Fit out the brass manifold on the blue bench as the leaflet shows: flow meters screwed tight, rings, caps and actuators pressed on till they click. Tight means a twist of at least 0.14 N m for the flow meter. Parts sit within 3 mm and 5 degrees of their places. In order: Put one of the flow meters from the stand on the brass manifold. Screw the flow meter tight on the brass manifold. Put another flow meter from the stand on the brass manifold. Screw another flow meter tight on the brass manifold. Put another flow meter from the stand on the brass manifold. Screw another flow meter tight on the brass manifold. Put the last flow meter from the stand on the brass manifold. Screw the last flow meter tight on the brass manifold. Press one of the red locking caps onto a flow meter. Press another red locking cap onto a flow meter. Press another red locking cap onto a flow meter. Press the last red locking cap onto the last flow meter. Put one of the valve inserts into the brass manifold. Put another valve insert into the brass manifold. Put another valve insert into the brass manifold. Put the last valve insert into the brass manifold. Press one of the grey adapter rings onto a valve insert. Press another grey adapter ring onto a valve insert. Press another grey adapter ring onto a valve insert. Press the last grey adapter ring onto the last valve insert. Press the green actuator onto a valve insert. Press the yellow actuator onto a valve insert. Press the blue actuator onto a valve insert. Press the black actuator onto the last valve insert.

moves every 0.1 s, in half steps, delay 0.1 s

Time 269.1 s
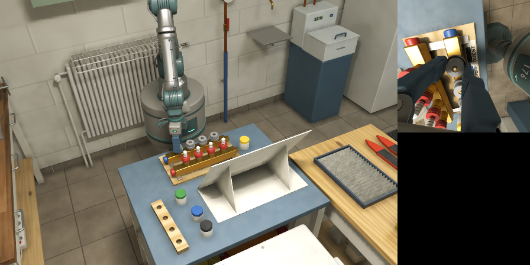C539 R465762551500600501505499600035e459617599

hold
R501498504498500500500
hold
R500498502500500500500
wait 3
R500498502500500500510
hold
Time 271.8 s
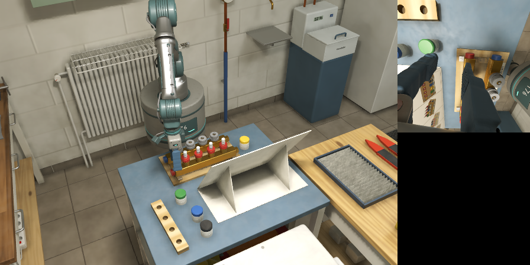C539 R465753510498600501473498596053e459627582

R513532414497472496500
R509532432498474498500
R507532459498482498500
R504530481498490498500
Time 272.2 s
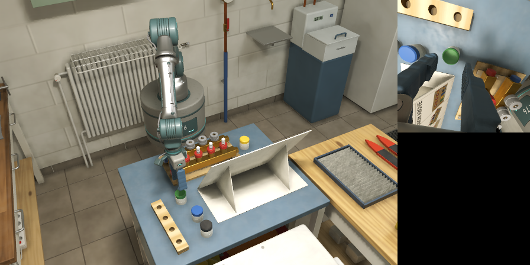C539 R467760495500600501456499590053e460638570

R501518496
hold
R503498504498500500500
hold
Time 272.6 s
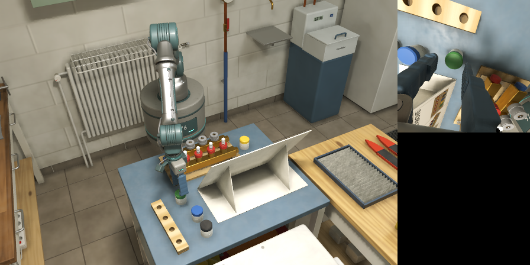C539 R467763494500600500454500589053e460640568

R500502502
R500524502
R501548504
R501558504
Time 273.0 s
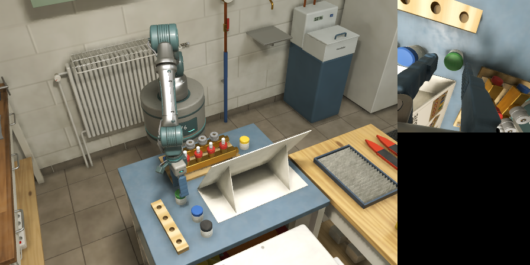C539 R467768494500600500454500589053e460642566

R501548504
R502526502
R504506497
hold
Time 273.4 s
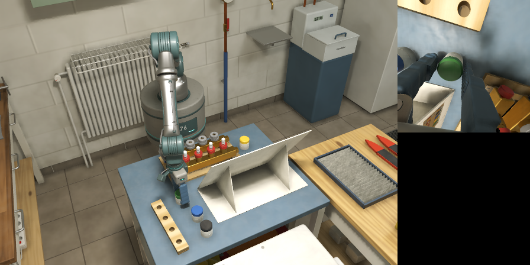C539 R467776493500600500454500589053e460646563

hold
hold
R500496502500500500480
hold
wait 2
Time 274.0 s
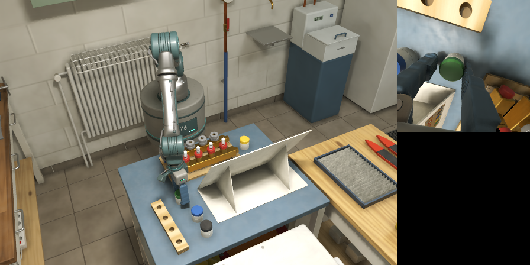C539 R467775493500600500454500589046e460646563

hold
hold
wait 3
R503498504
R503496506
